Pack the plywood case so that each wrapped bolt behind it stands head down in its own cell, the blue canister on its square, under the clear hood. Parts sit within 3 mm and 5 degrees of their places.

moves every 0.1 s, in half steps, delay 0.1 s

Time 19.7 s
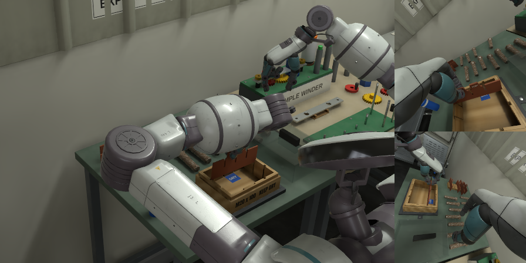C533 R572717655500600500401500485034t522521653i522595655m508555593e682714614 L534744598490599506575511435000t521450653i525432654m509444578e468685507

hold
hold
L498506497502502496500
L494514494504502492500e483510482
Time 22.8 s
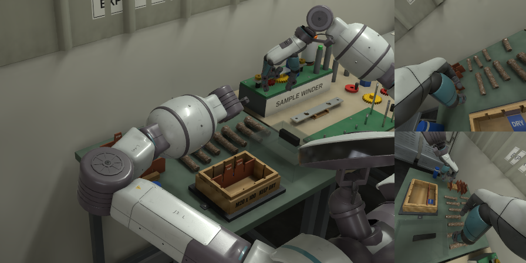C533 R572717655500600500401500485034t522521653i522595655m508555593e683714614 L499744610496600508575508434008t522462653i523421655m509446592e455691491

L396506535501500502500e488518486
L397506537e492516491
L397508537500500500500e494514494
L397506537e497510499
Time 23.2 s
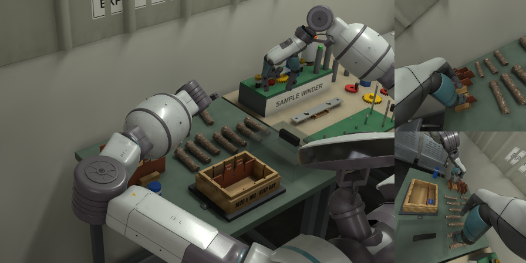C533 R572716655500600500401500485034t522521653i522595655m508555593e683714614 L478745617495600507575508434008t522462653i523421655m509446592e453693489

L398508534501500502500
L399504536
L402506534499500503500
L419506530e506508513
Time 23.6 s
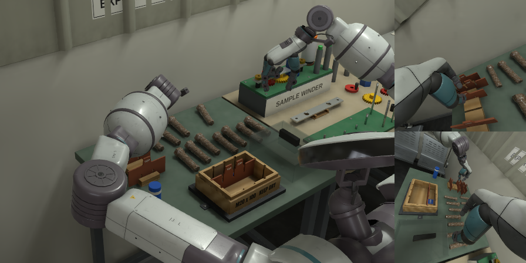C533 R572716655500600500401500485034t522521653i522595655m508555593e683714614 L456746625495600506575508434008t522462653i523421655m509446592e453697490

L441506523
L470500513
L491502504
hold
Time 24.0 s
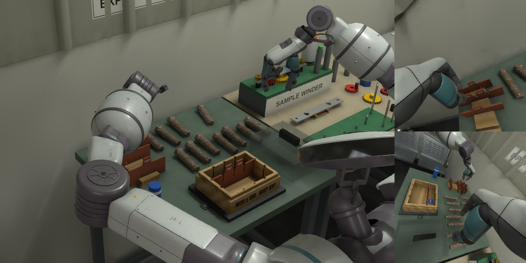C533 R572717655500600500401500485034t522521653i522595655m508555593e683714614 L445747629495600506575508434008t522462653i523421655m509446592e454698492

hold
hold
L503518501t499497500i500504500
L503536501500502500500t500496500i501505500
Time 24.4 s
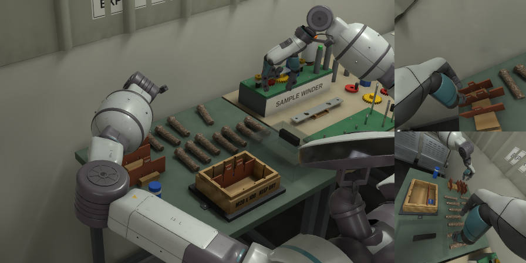C533 R572717655500600500401500485034t522521653i522595655m508555593e683714614 L445747629494600506575509434008t522462653i523421655m509446592e454698492

L501546502t500496500i501505500
L498540501t500496500i500505500
L500532500t500497500i500505500e498512501
L502526499t500497500i501505500e499504498
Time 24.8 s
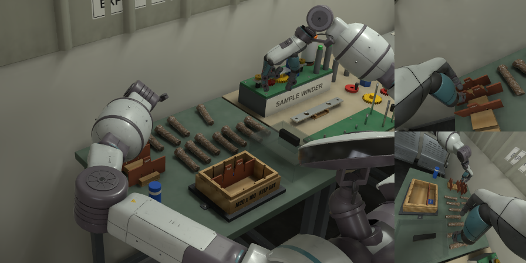C533 R572717655500600500401500485034t522521653i522595655m508555593e683714614 L446755629494600506574509433000t522457653i524428655m509446592e453703492

L502516499t500496500i501506500e499504498
hold
Lt500499500
Lt500496499i501506498
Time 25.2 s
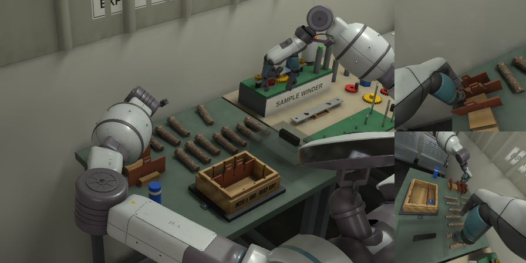C533 R572717655500600500401500485034t522521653i522595655m508555593e683714614 L446758629494600506574509433000t522454653i525433656m509446592e453703492

Lt501491497i502511496m500500496
Lt501486495i502514494
Lm500500496
L501496502i502514495m500500496
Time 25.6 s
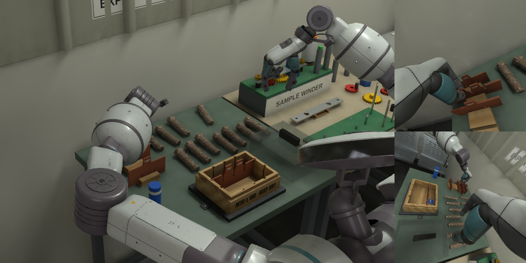C533 R572717655500600500401500485034t522521653i522595655m508555593e683714614 L446758629494600506574509433000t521453653i525434655m509446589e453703492

L501478502t502487496m500500496
L500452500m500500496
L499424498e504466499
L499406498m500500496e508454502
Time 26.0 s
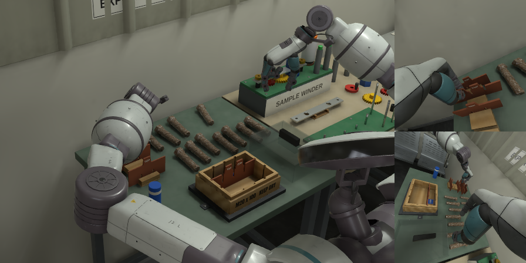C533 R572717655500600500401500485034t522521653i522595655m508555593e683714614 L446752629494600506574509433000t521453653i525435655m509445584e454700492

L504396499e511448502
L514398496m500499497e511448498
L544430483
L576462469
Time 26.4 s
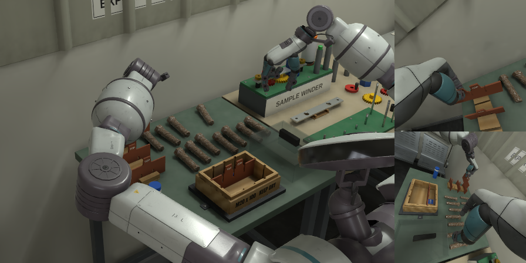C533 R572717655500600500401500485034t522521653i522595655m508555593e683714614 L448731628494600507574509433000t521453653i525434655m509445580e455690491

L594492461498498501500e496484483
L599498461e498482487
L601502460e501480490
L602500459498500501500e504478495
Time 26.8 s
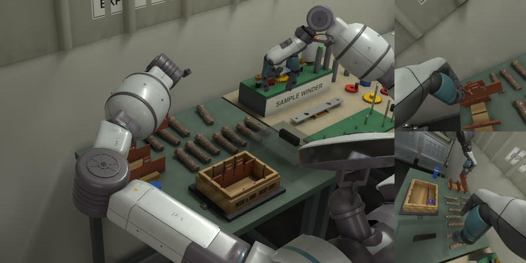C533 R572717655500600500401500485034t522521653i522595655m508555593e683714614 L467729620493600507575510434000t521453653i525434655m509444580e455686488

L602502459
L603504460496498501500
L602504461e514484517
L603502460e517478518
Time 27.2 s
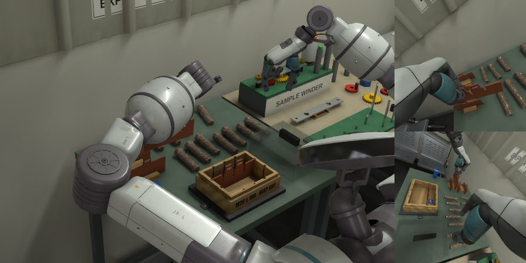C533 R572716655500600500401500485034t522521653i522595655m508555593e683714614 L488729611492599506575510435000t521453653i525435655m509444580e456683489

L602500459498500501500e519480521
L602502459e520480523
L602504461497498499500e524480529
L602502461497498499500e529482536
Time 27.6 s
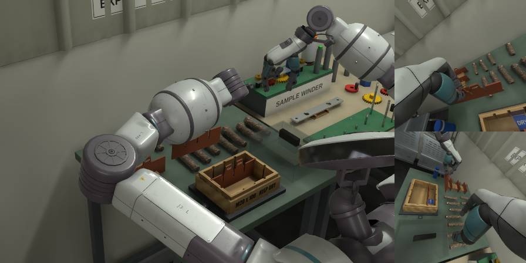C533 R572717655500600500401500485034t522521653i522595655m508555593e683714614 L509729602491599506575511435000t521453653i525435655m509444580e460678493

L602502459496498501500e531484539
L602502459e535482542
L602506461e538480542
L594514464498500501500
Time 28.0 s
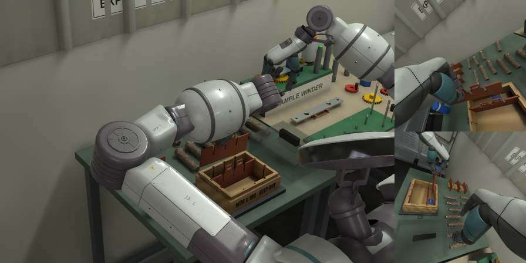C533 R572717655500600500401500485034t522521653i522595655m508555593e683714614 L530729594490599504576510435000t521453653i525435655m509444580e467675501

L561532476
L527544490
L503534498
hold
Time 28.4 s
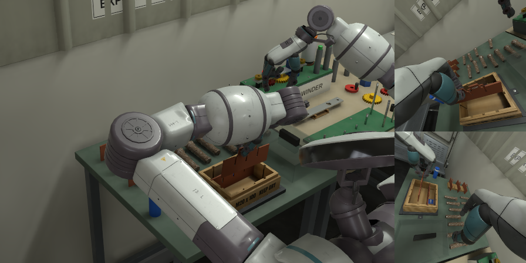C533 R572717655500600500401500485034t522521653i522595655m508555593e683714614 L541736589489599504576511435000t521453653i525435655m509444580e470677506

hold
hold
L499504503
L498510504501500497500
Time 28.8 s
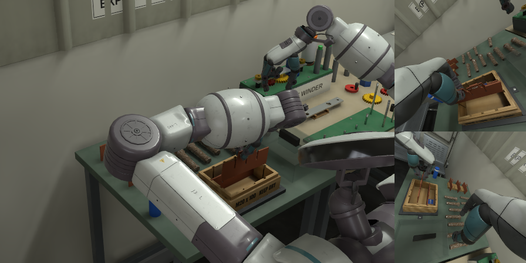C533 R572716655500600500401500485034t522521653i522595655m508555593e683714614 L541736589489599504576510435000t521453653i525435655m509444580e470677506

L497512502502500496500
L497508502
L498508501
L500510500e500500500
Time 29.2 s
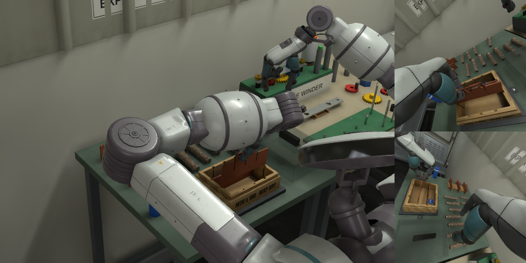C533 R572717655500600500401500485034t522521653i522595655m508555593e683714614 L540739590491600504576510436000t521453653i525435655m509444580e469679506

L502512499e501502502
L503510501t503486495m500500499e498502501
L502508503e503502505
L502506503
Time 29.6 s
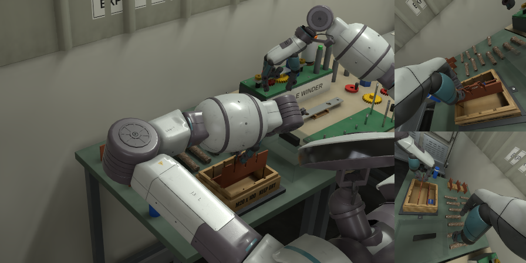C533 R572716655500600500401500485034t522521653i522595655m508555593e683714614 L540741590491600504576510436000t521453653i525434655m509444579e469679507

L503508501
L501508502
L500512500
L500514500
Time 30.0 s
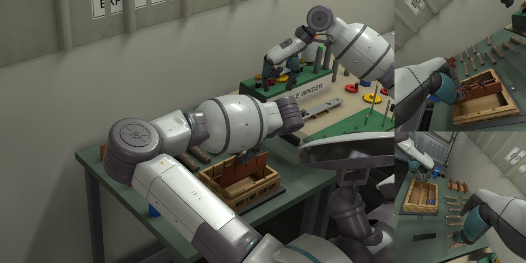C533 R572717655500600500401500485034t522521653i522595655m508555593e683714614 L541742590491600504576510436000t521453653i525434655m509444579e470680507

hold
hold
hold
L498508497502498496500
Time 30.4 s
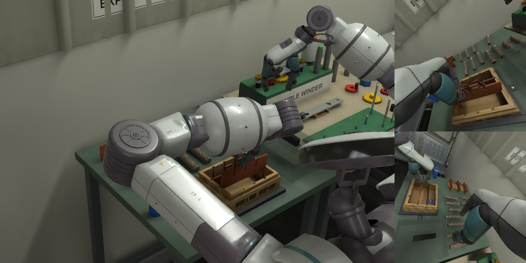C533 R572717655500600500401500485034t522521653i522595655m508555593e683714614 L541744590491600504576510436000t521453653i525434655m509444579e469681508

L494516494504498492500
L492522496506500491500
L495522496
L496526498502500496500
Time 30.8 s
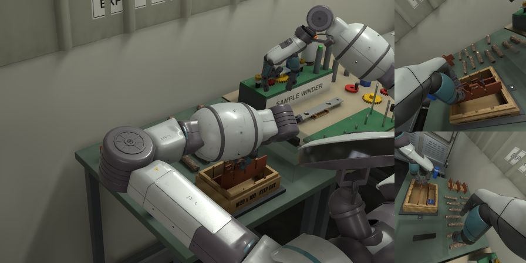C533 R572717655500600500401500485034t522521653i522595655m508555593e683714614 L540748589496600508577508436000t521453653i525434655m509444579e466685505

L499530498e497510499
L500534500e501512504
L502532499
L500528500
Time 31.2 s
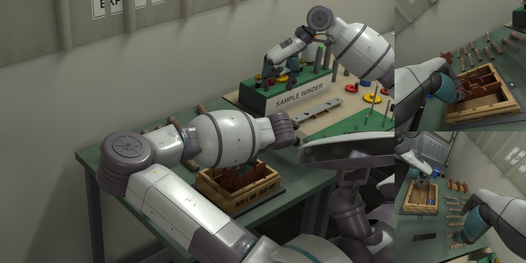C533 R572717655500600500401500485034t522521653i522595655m508555593e683715614 L540755589497600508577507436000t521453653i525434655m509444579e465689506

L498518501
hold
hold
hold
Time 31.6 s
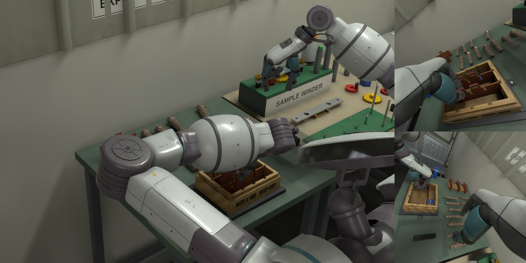C533 R572716655500600500401500485034t522521653i522595655m508555593e683714614 L540757589497600508577508436000t521453653i525434655m509444579e465690506

L500502500
Lt503490497i502510496
Lt501497499i501503499
L500500500t500501500i500499500
hold
L500494500t500501500
L500468500t500501500i500499500
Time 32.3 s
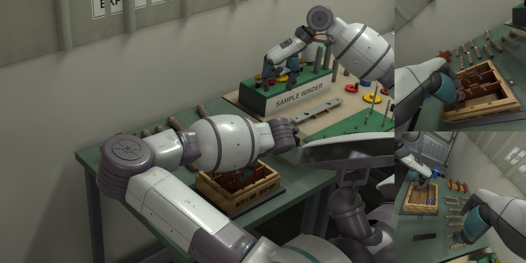C533 R572717655500600500401500485034t522521653i522595655m508555593e683714614 L540757589497600508577507436000t521454653i525432655m509444579e465690506

L494438502t500503500i499497500e500464486
L469430508t500507500i498490500m500501504e493460471
L439442514499502503500t500508500i498489500
L412474520t500505500i499493499m500501509
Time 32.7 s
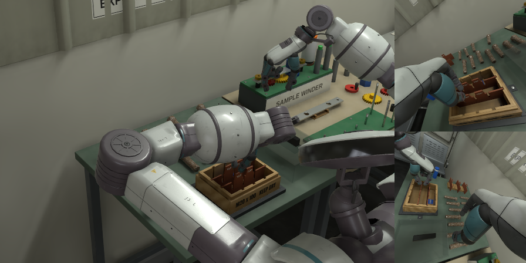C533 R572716655500600500401500485034t522521653i522595655m508555593e683715614 L536745590496600508577508436003t521460653i524426655m509445581e463684501

L398494527i500497500m500499506e462512446
L392508526m500500504e465514447
L393506527498502501500m500500503
L393508527m500500503
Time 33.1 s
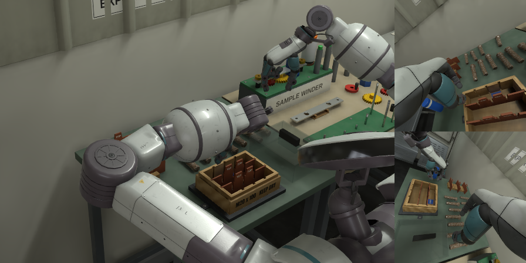C533 R572717655500600500401500485034t522521653i522595655m508555593e682715614 L515744596496600507576508436009t521463653i524421655m509445588e456686490

L393508527m500500503e473516456
L392510526501500502500m500500503
L392506526
L394510525501502502500e483520471
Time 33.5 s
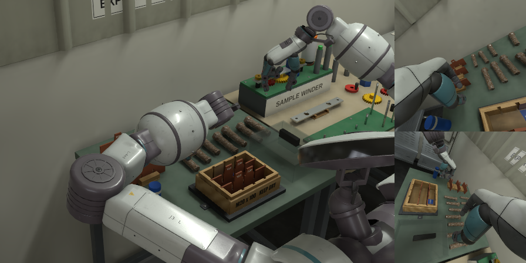C533 R572716655500600500401500485034t522521653i522595655m508555593e683714614 L492745602495600506575507435009t521463653i524421655m509446592e451690482

L397508525501502502500e486512476
L413506521
L436504516501500502500
L468502509
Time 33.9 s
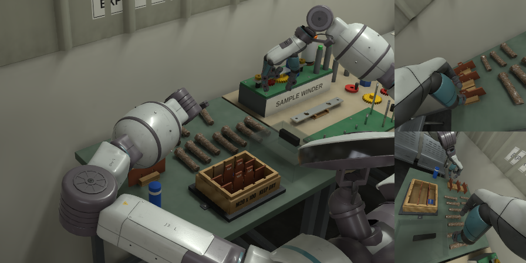C533 R572717655500600500401500485034t522521653i522595655m508555593e683714614 L472747607495600506575507434009t521463653i524421655m509446593e449693478

hold
hold
hold
L500518500i500503500
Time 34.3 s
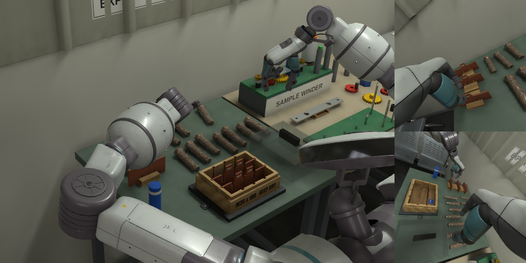C533 R572717655500600500401500485034t522521653i522595655m508555593e683714614 L470747608494600506575508434009t521463653i524421655m509446593e449693478

L501538502499500503500t500496501i500506500
L501546502i500506500e500514507
L499538503t500496500i501507500
L500530500t500494500i501507500
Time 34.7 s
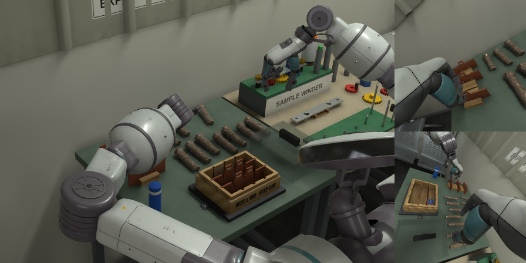C533 R572717655500600500401500485034t522521653i522595655m508555593e682715614 L470754608493600506575509434003t521460654i524427655m509446593e448696479

L502526499t500494500i501507500
L500516500t500495500
Lt500494499i500503499
L500502500t501496498i501505498
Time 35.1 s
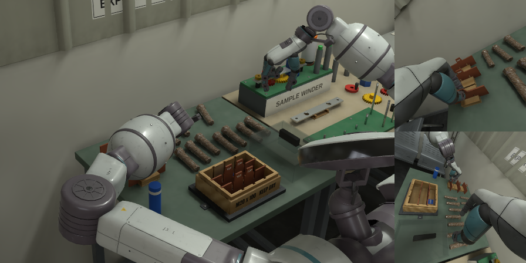C533 R572716655500600500401500485034t522521653i522595655m508555593e682715614 L470758608493600506575509434000t521454654i525433656m509446593e448699479

Lt501491497i502511497m500500497
Lt502487496i503516495m500501496
Lt501486495m500500496
Li502515494m500500496
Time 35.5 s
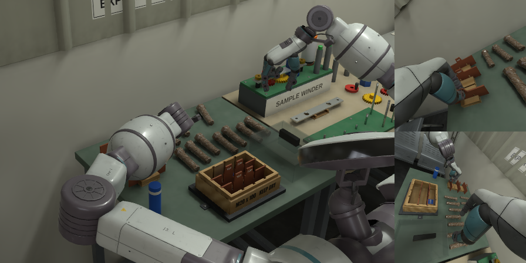C533 R572716655500600500401500485034t522521653i522595655m508555593e682715614 L470758608493600506575509434000t521454653i526435655m509446589e448699479

L500496500t502485495i502514495m500500496
L500476500m500500496
L500450500m500500496e504474499
L500420500e506458494
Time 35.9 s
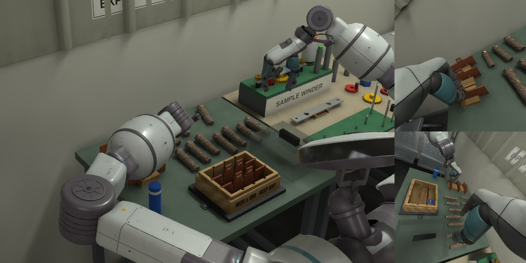C533 R572717655500600500401500485034t522521653i522595655m508555593e682715614 L470755608493600506575509434000t521453653i526435655m509446584e448696479

L502402499m500500496e508452494
L507392500500504500500e511452498
L519402499500510500500e511456498
L540436500498522501500m500498498e503474491
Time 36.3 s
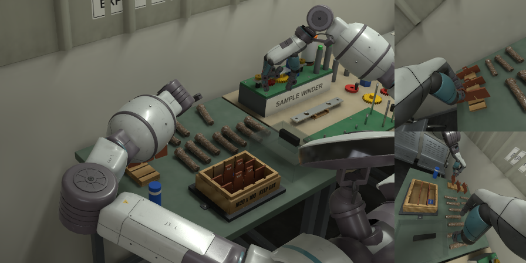C533 R572717655500600500401500485034t522521653i522595655m508555593e683714614 L471735608493600506573509433000t521453653i526435655m509446580e450687478

L561470498499534503500e499492491
L570494497501538502500e494504487
L570500497500540500500e496502491
L570500497500540500500
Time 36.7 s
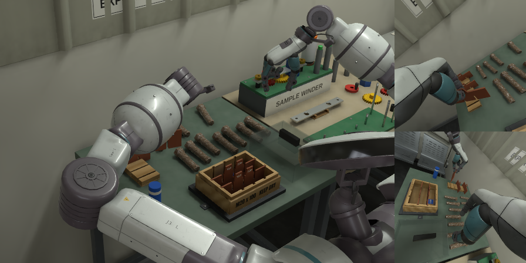C533 R572717655500600500401500485034t522521653i522595655m508555593e683714614 L483729607493599508555510417000t521453653i526435655m509444578e450686476

L572500496500540500500
L572500496500540500500
L570502497500540500500
L571502499502540499500e499506503
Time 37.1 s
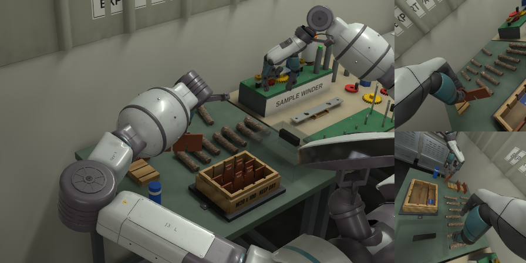C533 R572716655500600500401500485034t522521653i522595655m508555593e682715614 L498729606494599509529510405000t521453653i526435655m509444578e449688476

L571504499500540500500e501508509
L570500497500540500500e501508509
L570502497500540500500
L572502496500540500500
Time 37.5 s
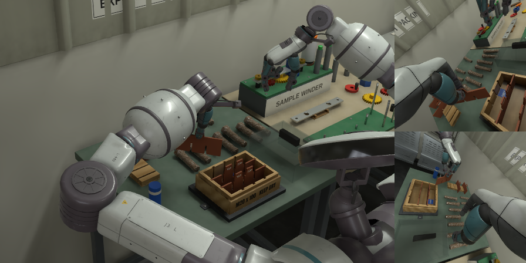C533 R572717655500600500401500485034t522521653i522595655m508555593e683714614 L513729606496599511501511401000t521453653i526435655m509444578e450689479

L573502497500540500500t503486496
L571502499500538500500
L571500499500538500500e508512526
L571500499500540500500e510512529
